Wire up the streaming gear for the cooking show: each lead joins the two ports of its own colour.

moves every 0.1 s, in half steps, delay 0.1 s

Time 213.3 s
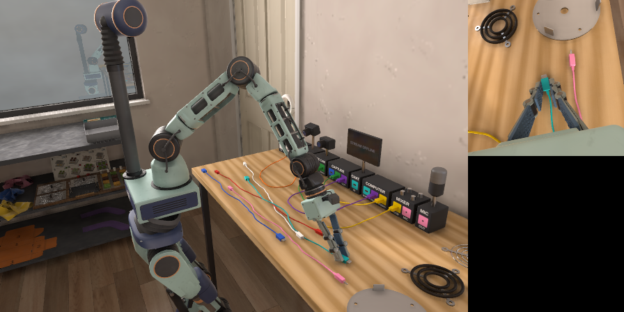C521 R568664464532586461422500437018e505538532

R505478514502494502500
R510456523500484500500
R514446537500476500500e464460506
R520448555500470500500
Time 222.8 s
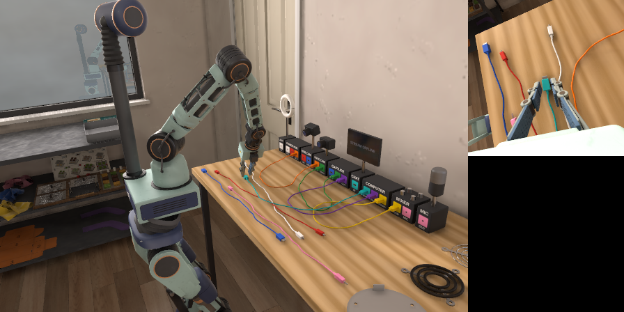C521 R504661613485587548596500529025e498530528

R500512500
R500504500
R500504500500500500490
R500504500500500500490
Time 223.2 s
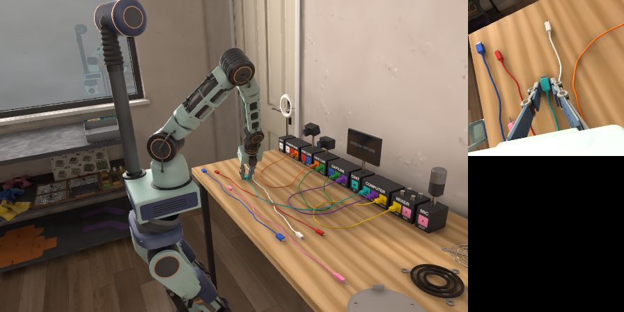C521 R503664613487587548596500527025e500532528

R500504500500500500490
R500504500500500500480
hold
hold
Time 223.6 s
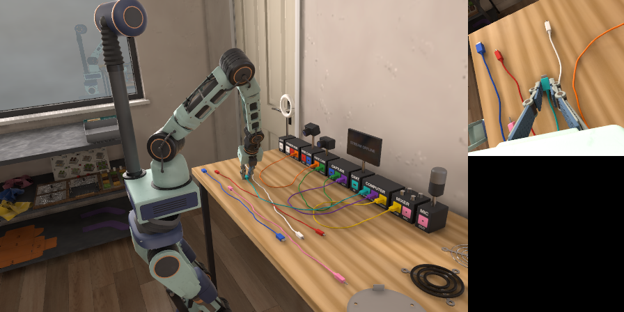C521 R503664612487586549596500527018e500532528

hold
hold
R504492498500502500500
R511476491500506500500
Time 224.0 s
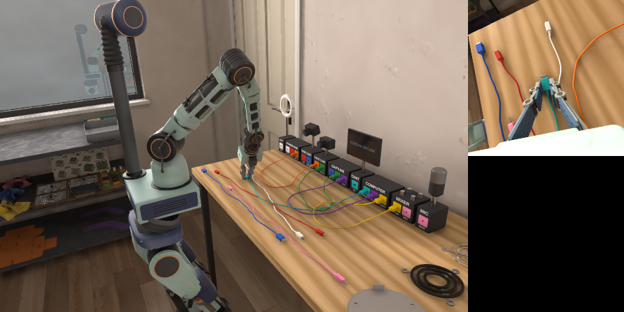C521 R503664612487586549596500526018e500532528

R525458482500514500500
R540448471500522500500
R554448463500528500500
R565456456500532500500
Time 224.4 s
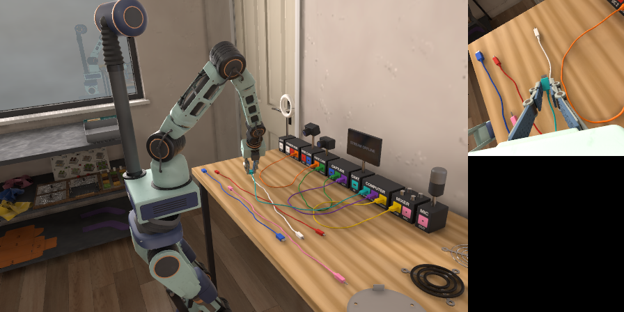C521 R510655608493587550599500513018e493526524

R573466451502534500500
R575474449502536500500
R575480449500536500500e478486493
R579482449498536500500e482486501
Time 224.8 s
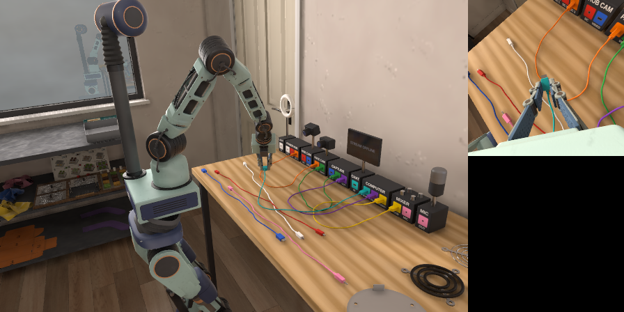C521 R526648597507586550599500487018e485522517

R579486449500534500500e488492501
R579490447500534500500e494496502
R579494449500536500500
R581496451500536500500
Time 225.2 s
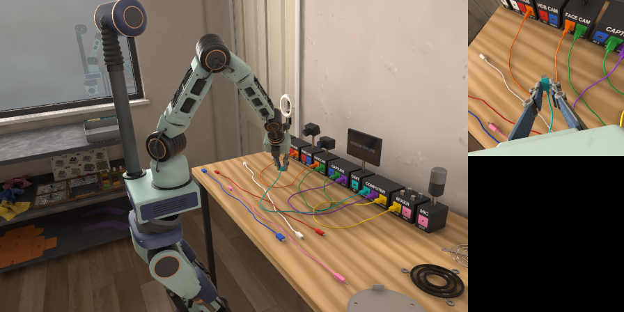C521 R544645586519586547592501462018e482520517

R583498451500536498500
R581500451498536498500
R581504453498534500500
R581506455500534500500
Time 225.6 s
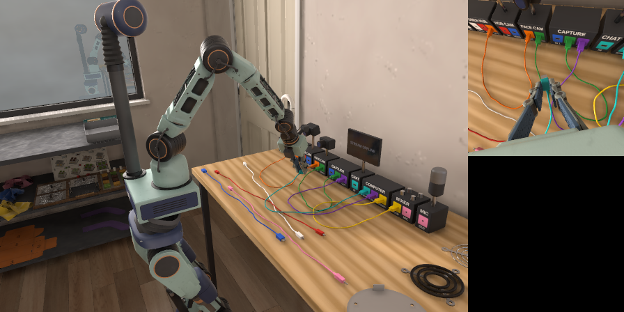C521 R562645576531586540579501438018e485521519

R581510457500536500500
R582512459500536498500
R584518463498536498500
R584524465498534498500
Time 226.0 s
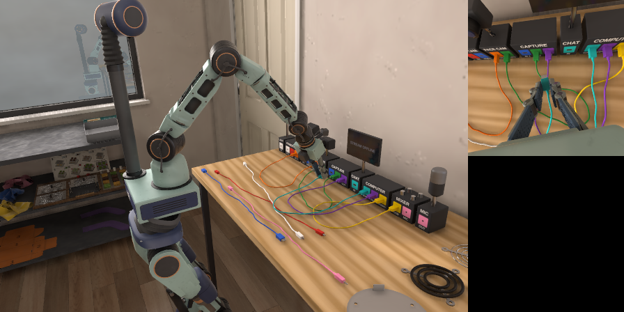C521 R581647566540586531559501420018e491525524

R576530473500528500500
R569532482500522500500
R556532490498514498500
R540528499498506498500
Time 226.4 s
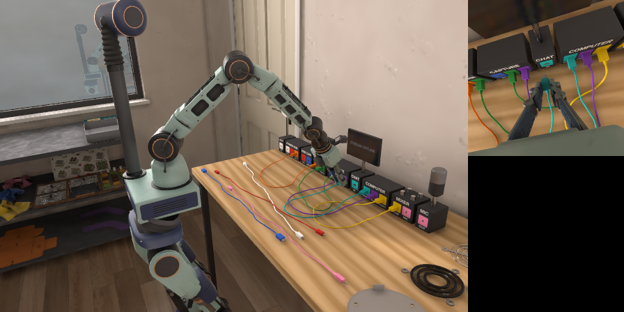C521 R597653561545587522543501410018e501533532

R524520500500502498500
R512512501
hold
hold
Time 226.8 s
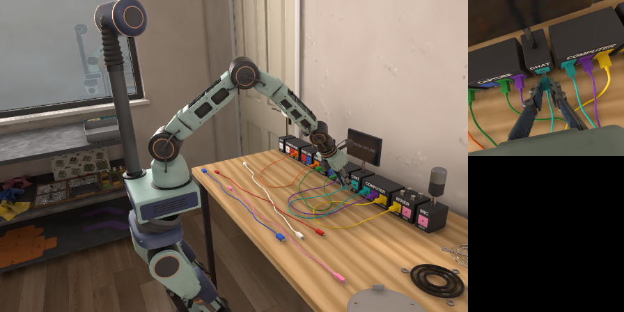C521 R602657561546586521541500409018e505538535

hold
hold
R506500502
R512498505498500500500
R514498505
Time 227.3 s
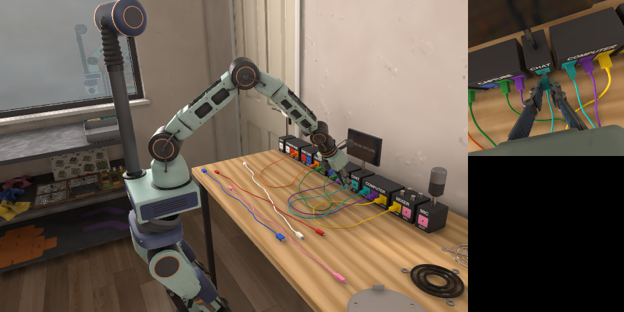C521 R603657562546586521541500409018e505538535

R512498505
R512500505
R514502507
hold
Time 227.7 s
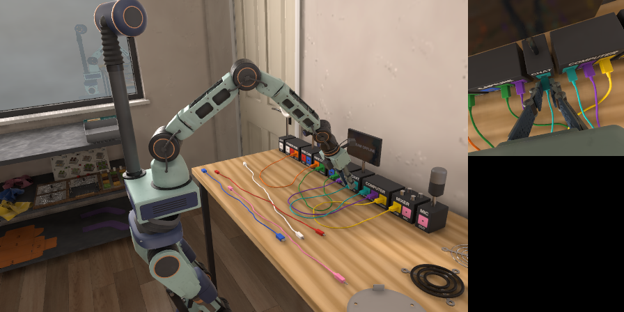C521 R605657563546587520541500409018e507540537

hold
hold
R514502507
R521502509
R525504510
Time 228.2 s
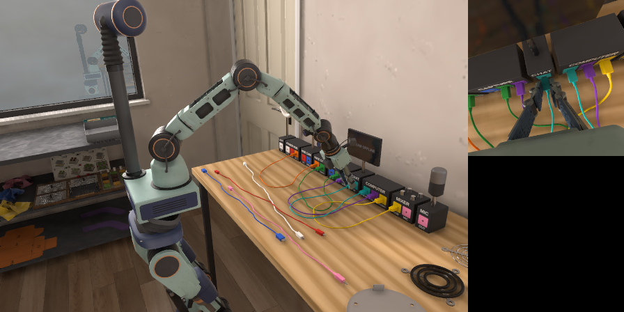C521 R606657563545587520541500409018e507540538

R521504511
hold
hold
R512504505
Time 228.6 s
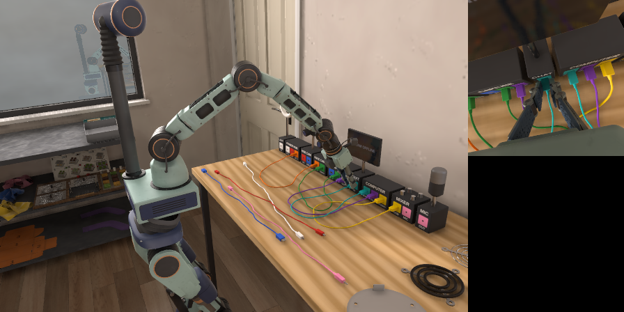C521 R607657563545587520541500409018e508541539

R504504502
R498502500
R496502500
R496502500
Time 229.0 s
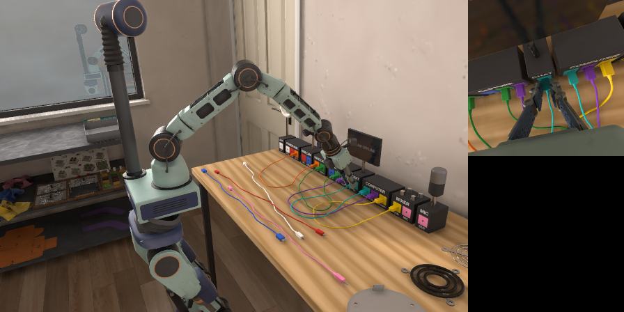C521 R606657563546586520541499409018e507540538

hold
hold
R496502498500500502511
hold
hold
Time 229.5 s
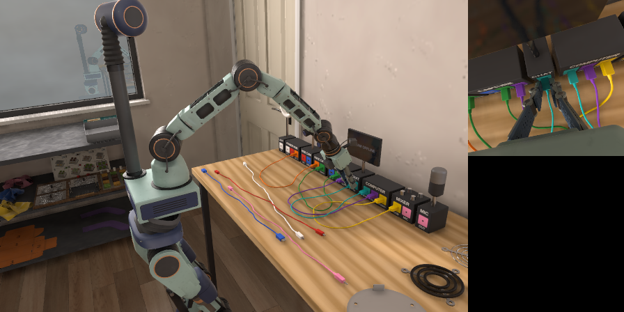C521 R606657563546586520541500409023e507540538

hold
R494496500500500500494
R484486501
R464474506500494500500
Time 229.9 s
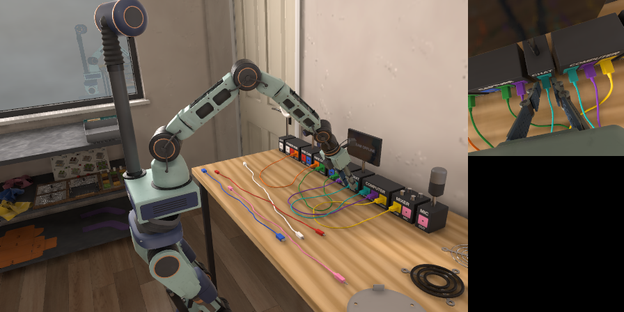C521 R605656563546587520541500409026e507540538

R439466514500486500500
R421464523500478500500
R414470532500470500500
R412478538500464502500
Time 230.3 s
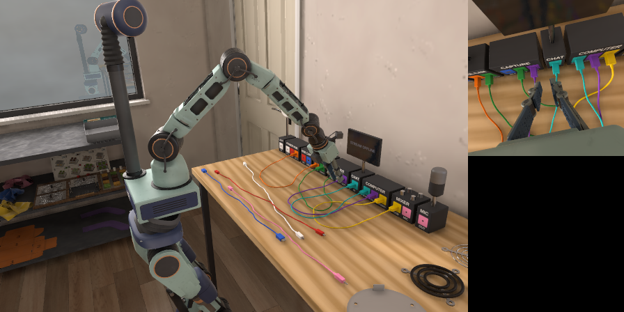C521 R591649567544586526552499415023e499531533

R409484544500462502500
R411488546500462502500
R413490546500462502500
R413492548502464502500
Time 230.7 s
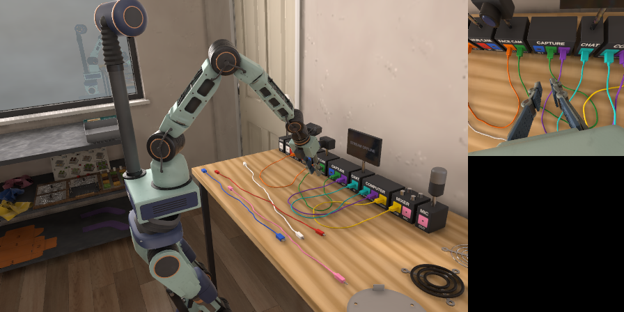C521 R571646576534587536574499433023e490524525

R411494550502464502500
R411496550500462502500e479488489
R411498550500462500500e484490493
R413498552502462500500e488494493
